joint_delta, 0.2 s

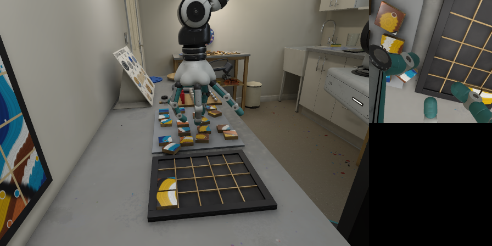R joints -19 27 103 0 50 -53, 560 176 140, 0 0 -100, 31 95 0, 53, tips 0 -34 147, 113 -36 129, 21 28 147, -20 28 147, -110 -36 132. Torso joints 710. Camera 451 714 364, 23 -88 -41, -97 -24 -4

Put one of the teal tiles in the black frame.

R512538467501495240499t500500500i500500500m500500500r500500500l496499496
